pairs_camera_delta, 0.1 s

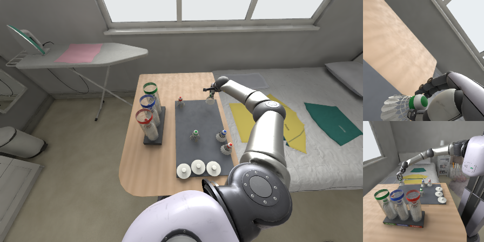R 208 -184 831, 0 54 84, 7 -84 54, 21, tips 12 20 105, 20 54 106, 5 55 105, -9 34 54. Base. Head -21 57. Camera 734, 0 -54 -84

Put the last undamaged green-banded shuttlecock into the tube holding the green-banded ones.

position x=-48 y=-21 z=-49 rotation rx=-0.1 ry=-3.3 rz=-5.0 grip=-15 thumb thumb_x=+0 thumb_y=+4 thumb_z=-1 index index_x=-1 index_y=-3 index_z=-1 middle middle_x=+0 middle_y=-1 middle_z=-1 ring ring_x=+0 ring_y=+0 ring_z=+0 | base forward=+0 left=+0 turn_left=+0.0
